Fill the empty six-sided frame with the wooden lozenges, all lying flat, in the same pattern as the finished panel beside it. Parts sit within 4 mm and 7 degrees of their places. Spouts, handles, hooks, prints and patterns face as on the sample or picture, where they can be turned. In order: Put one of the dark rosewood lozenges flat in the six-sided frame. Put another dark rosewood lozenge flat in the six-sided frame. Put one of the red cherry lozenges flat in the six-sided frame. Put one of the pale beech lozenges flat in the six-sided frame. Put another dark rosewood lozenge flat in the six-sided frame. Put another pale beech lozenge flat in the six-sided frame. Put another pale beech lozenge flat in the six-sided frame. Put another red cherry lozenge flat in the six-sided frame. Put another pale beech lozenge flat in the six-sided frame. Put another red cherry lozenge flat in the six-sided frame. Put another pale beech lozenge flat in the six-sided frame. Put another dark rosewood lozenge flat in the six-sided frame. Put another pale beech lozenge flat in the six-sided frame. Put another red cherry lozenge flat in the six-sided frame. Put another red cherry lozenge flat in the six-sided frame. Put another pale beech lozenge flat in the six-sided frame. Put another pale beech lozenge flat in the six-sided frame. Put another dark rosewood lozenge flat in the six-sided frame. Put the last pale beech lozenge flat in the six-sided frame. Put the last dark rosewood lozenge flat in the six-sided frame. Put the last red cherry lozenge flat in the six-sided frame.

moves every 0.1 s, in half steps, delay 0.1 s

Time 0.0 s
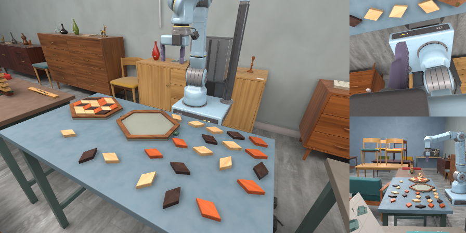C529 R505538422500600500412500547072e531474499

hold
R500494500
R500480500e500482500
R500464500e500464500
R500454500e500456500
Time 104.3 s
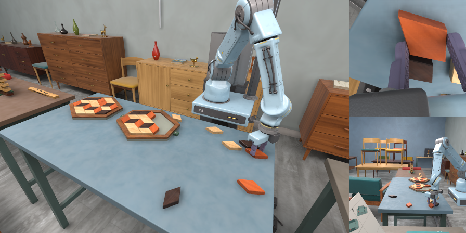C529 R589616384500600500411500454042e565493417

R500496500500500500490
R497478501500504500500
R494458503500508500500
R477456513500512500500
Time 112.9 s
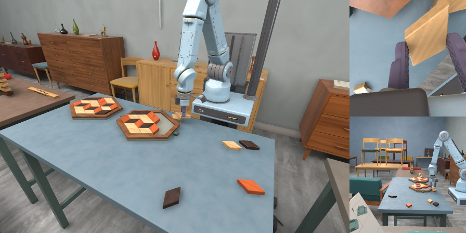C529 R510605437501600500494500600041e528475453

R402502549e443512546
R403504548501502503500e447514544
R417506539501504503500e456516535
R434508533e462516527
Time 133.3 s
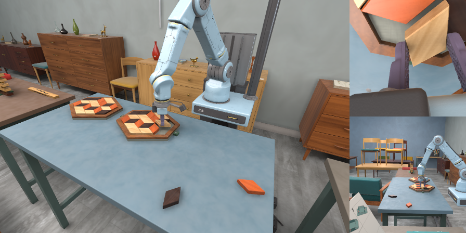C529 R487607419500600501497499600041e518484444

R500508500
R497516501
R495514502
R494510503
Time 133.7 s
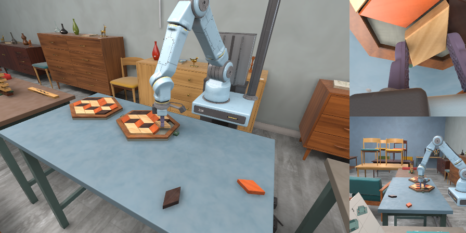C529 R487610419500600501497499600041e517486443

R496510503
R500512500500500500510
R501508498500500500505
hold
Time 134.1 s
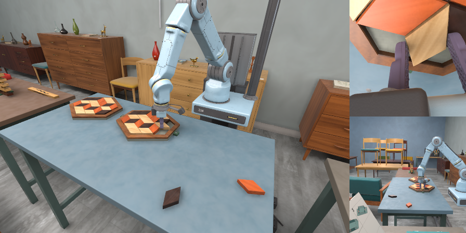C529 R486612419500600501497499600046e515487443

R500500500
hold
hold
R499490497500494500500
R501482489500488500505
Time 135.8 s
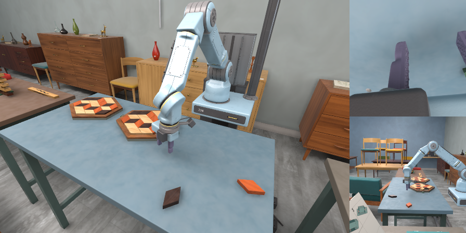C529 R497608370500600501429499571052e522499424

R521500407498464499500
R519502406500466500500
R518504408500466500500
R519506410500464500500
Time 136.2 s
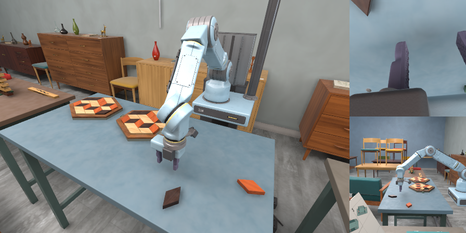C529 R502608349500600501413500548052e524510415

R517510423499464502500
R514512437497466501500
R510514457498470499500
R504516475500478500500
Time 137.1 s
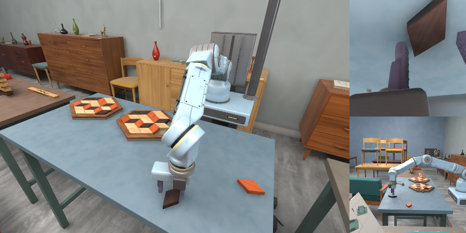C529 R505612331500600501401500515052e527530404

R500528500500500500460
R500522500500500500460
R500506500497500501460
R500500500499500502460
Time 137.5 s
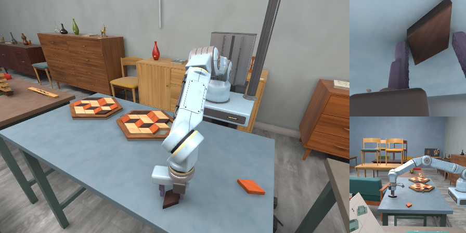C529 R505616331500600501401500515042e526533403

R500500500500500500490
R500500500500500500490
R500496500500500500490
R500478500500502500500
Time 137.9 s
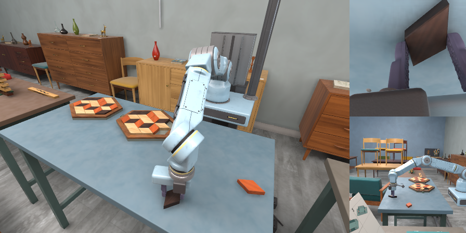C529 R505616331500600500401500515041e526532403

R499458506
R496454528500506500500
R492462548500510500500
R486476572500510500500
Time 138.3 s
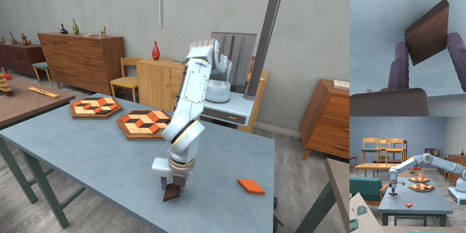C529 R505609333500600500402500518041e526525406

R483488589500510500500
R484494596501510498500
R484498596501510498500
R483500598502508501500e479446555
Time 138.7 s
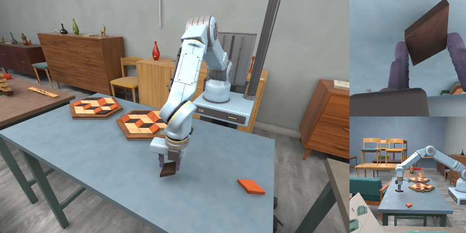C529 R502605351500600500403500526041e523508416

R483500598502508501500e482450554
R483498598500510500500
R484500596500510500500
R483500598500510500500
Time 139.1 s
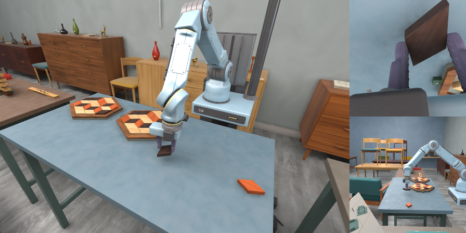C529 R498605373500600500405500533041e519497428

R483500598501510498500
R484500596503510499500
R484502592502510501500
R486506579500510500500
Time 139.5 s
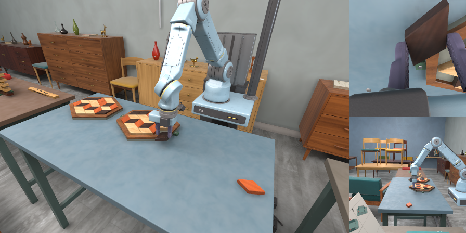C529 R495605395500600500408500540041e517489439

R487508566500508500500
R491508545500508500500
R496506528500506500500
R498506512
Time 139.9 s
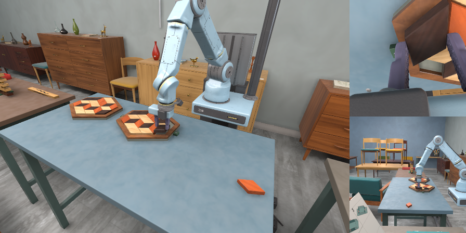C529 R492607409500600500411500546041e515486446

hold
hold
hold
R501506498
R501514498
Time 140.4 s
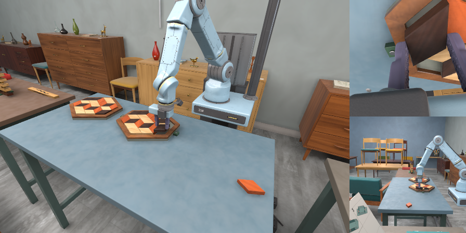C529 R492607411500600500412500547041e514486446

R500514500
R498510504
R500510504
R499512502502502501510
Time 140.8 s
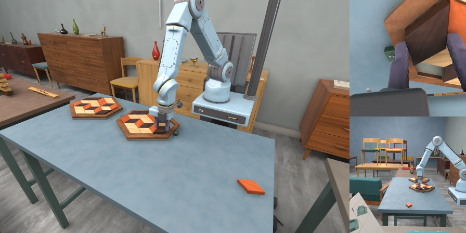C529 R492610411500600500412500547041e513487445

R500508500502500501505
R501502498500500500500
hold
hold
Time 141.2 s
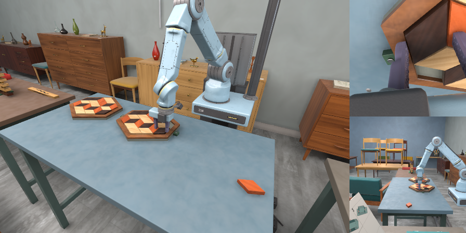C529 R492612411500600501412500547047e513488444

hold
R504492497500496500500
R510482494500490500505
R525482479500484500500
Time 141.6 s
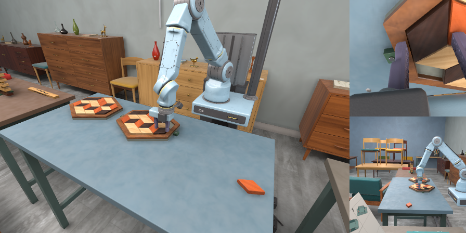C529 R492611411500600500411500546047e513488444

R541486463500480500500
R559492446500476500500
R575494434500476500500
R579498429500476500500
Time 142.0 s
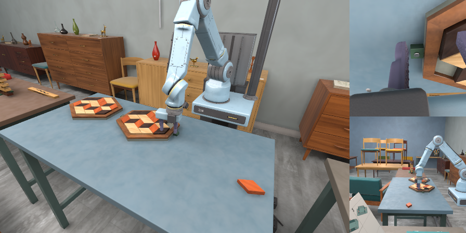C529 R503608402500600500405500530052e519486441

R581500430500476500500
R581500430500476500500
R582500429500476500500
R580500428500476500500
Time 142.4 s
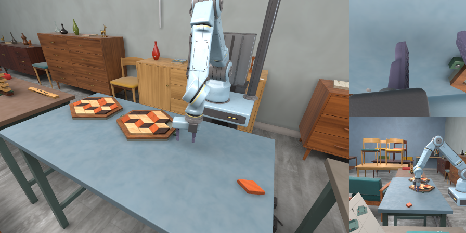C529 R521608386500600501401499512052e529488432

R580500428500476500500
R579502429500476500500
R580500428498476499500
R579500429498476499500
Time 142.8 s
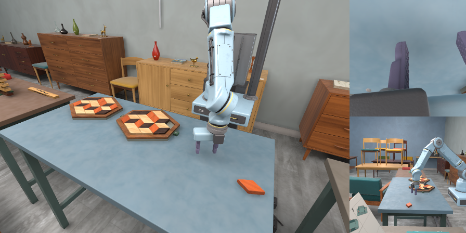C529 R539608370499600501400499494052e538492422

R580500428500476500500
R579504429500476500500
R576506432500476500500
R567508441500476500500
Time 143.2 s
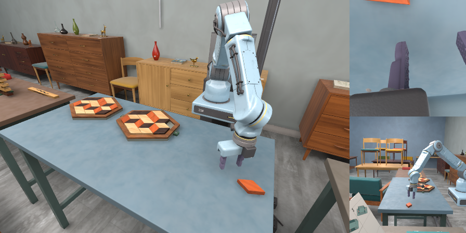C529 R556608354500600500403500475052e547499414

R556512451500478500500
R538516468498480499500
R522516480498484499500
R509508491
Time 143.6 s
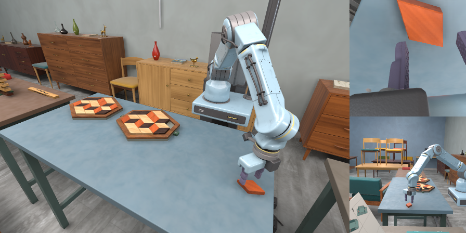C529 R567611345500600500408500460052e553507407

hold
R498500499500500500500
hold
hold
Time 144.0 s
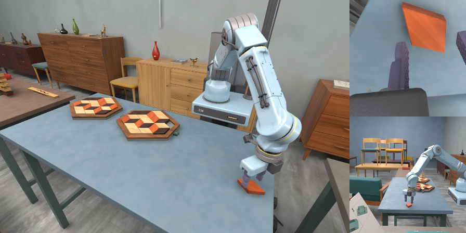C529 R568612344500600500409500458052e554509406

R499514502
R500528500500500500460e491518491
R500522500500500500460
R500506500500500500460
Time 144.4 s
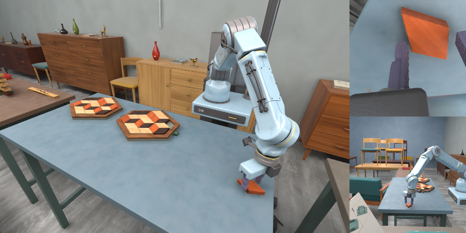C529 R568616344500600501409500458047e553511405

R500500500500500500460
R500500500500500500490
R500500500500500500490
R500496500500500500490
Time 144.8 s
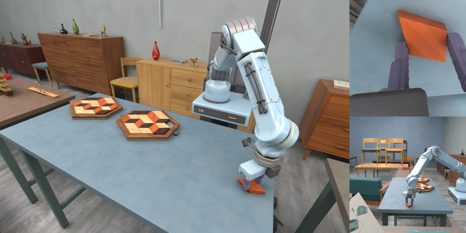C529 R568616344500600500409500458041e552511405

R499478502500504500500
R494458506500508500500
R484454521500514500500
R470464538500520500500
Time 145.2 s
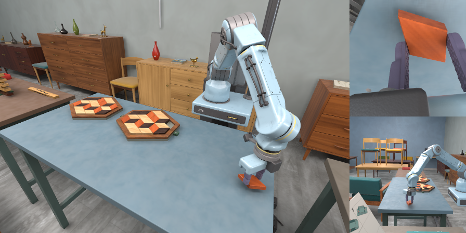C529 R567610345500600500408500462041e552508406

R452476558500522500500
R442488573500522500500
R436496579500520500500
R436498579501520498500
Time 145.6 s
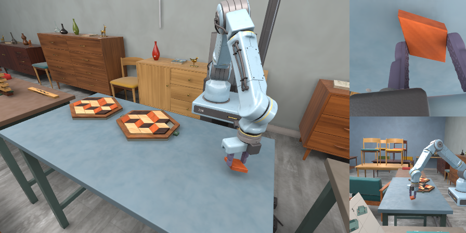C529 R556605359500600500402500478041e548497415

R435500581501522498500
R436500579502522501500
R435500581502522501500
R436500579500522500500
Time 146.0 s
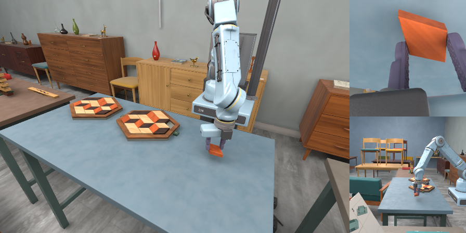C529 R542605377500600500400500494041e541489425

R435500581500522500500
R436500579500522500500
R436500579500522500500
R435500581502522501500
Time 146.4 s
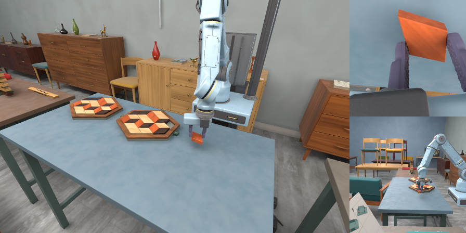C529 R528605394500600500401500511041e534483434

R435500581502522501500
R436500579500520500500
R436500579500520500500
R438502576500522500500
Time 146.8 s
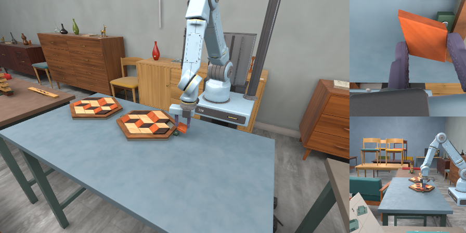C529 R513605412500600500404500527041e527480444

R448506567500522500500
R457508554500522500500
R471508537502518501500
R483508523502514501500
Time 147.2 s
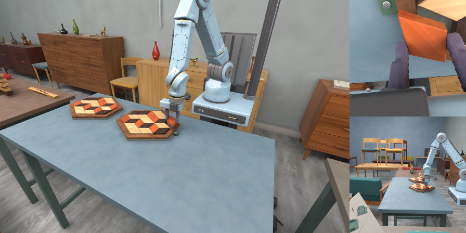C529 R502606426500600500410500543041e520479452

R493504510
hold
hold
hold
R500510500
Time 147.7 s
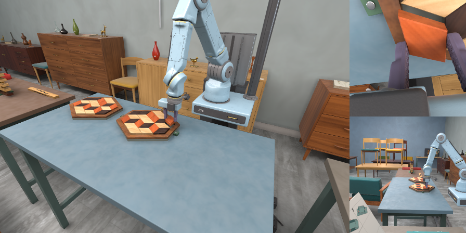C529 R501607428500600500412500547041e518480452

R500518500
R498516499
R496510498
R496510498
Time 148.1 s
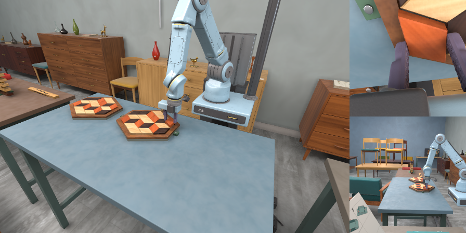C529 R501610428500600500412500547041e517481450

R500510500498500499510
R500506500498500499505
R500502500500500500500
hold
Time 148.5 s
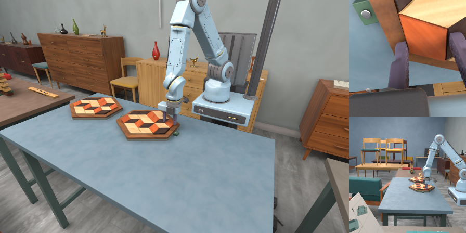C529 R500612428500600500412501547047e515483450

hold
hold
R505478498
R510454494500500500525
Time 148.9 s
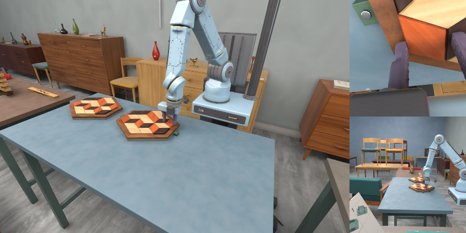C529 R500612428500600500412500547047e516483449

R518432492
R526418487
R538414480
R548416474
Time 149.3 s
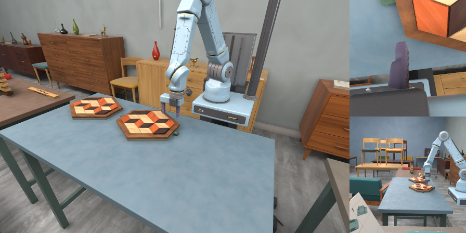C529 R504598426500600500412500547071e525474457

R556428469
R558442468
R552458471
R539472478
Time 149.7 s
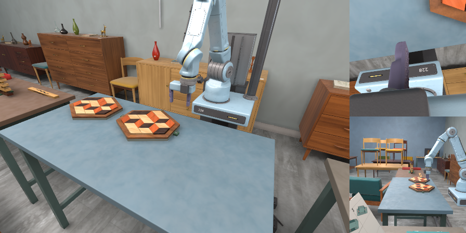C529 R516582419500600500412500547072e539466465

R519488490
hold
hold
hold
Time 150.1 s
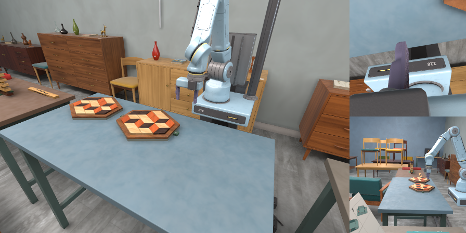C529 R521578416500600500412500547072e543465466

hold
hold
hold
hold
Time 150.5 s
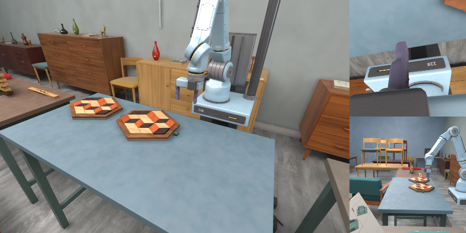C529 R521578416500600500412500547072e543465466

hold
hold
